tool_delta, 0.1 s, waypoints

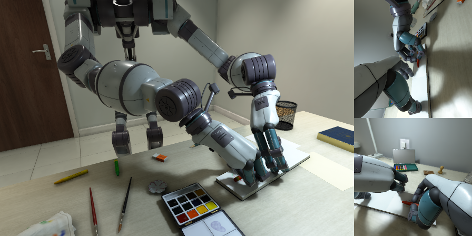R 162 314 406, 40 89 23, 51 -1 -86, 0, tips 25 43 133, 28 67 135, 9 55 81. L 256 293 460, 39 89 -23, 44 4 90, 86, tips 19 -6 153, 29 -111 155, 6 -112 154. Camera 323, -1 36 93, 100 3 0

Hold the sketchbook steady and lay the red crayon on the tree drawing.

R499501501500500501526t500483502i497524500m500499511 L502501505498501500508t503505500i501497500m500498500
